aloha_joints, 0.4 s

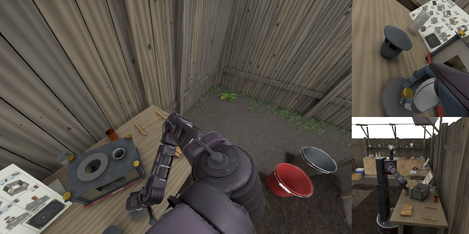R joints 58 34 -126 122 -7 -58 86, 285 -16 763, 0 0 -100, 72 70 0, 14, tips 13 25 104, 20 51 105, 5 52 105, -8 33 49, -18 34 44. Torso joints 712. Base. Head -52 46. Camera 101 -65 1434, 43 -55 -72, -79 -62 0
[1.006, 0.587, -2.203, 2.132, -0.130, -1.012, 1.493, 0.18, 0.013, 0.025, 0.104, 0.020, 0.051, 0.105, 0.005, 0.052, 0.105, -0.008, 0.033, 0.049, -0.018, 0.034, 0.044, 0.712, 0.000, 0.000, 0.000, -0.907, 0.801]

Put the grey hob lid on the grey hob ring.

[1.220, 0.646, -2.122, 2.380, 0.134, -1.069, 1.428, 0.01, 0.015, 0.041, 0.099, 0.019, 0.044, 0.103, 0.005, 0.043, 0.102, -0.008, 0.034, 0.048, -0.018, 0.034, 0.043, 0.711, 0.000, 0.000, 0.000, -0.906, 0.801]
